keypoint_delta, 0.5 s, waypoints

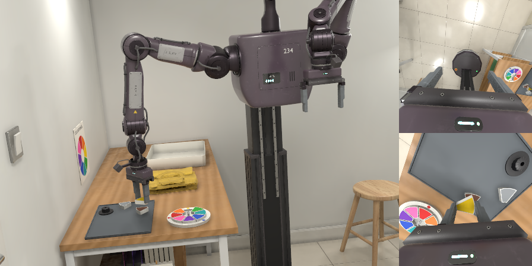R -268 609 1631, 0 100 0, -70 0 71, 43. L 376 276 1449, 0 100 0, -99 0 -16, 110. Base. Camera 678, -2 22 97, 100 8 0

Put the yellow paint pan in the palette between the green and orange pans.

R628502482469500486530501510 L500500500500500500500500500 B500500500
